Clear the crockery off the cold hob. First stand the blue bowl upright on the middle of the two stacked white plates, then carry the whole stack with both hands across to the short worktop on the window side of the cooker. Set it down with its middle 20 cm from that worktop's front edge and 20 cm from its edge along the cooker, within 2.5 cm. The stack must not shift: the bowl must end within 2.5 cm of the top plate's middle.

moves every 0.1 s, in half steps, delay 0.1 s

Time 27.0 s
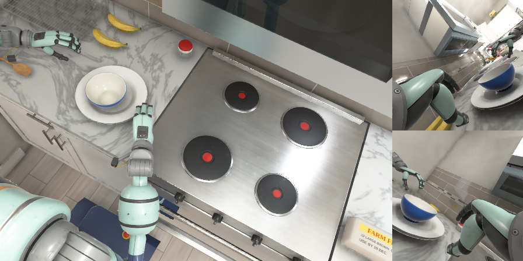C561 R476743388500574567500433574060t515510624i521584625m504585625r487585621e477757261 L402743455567574505426567494060t515491625i521416625m504416625r487415622e313691389

done
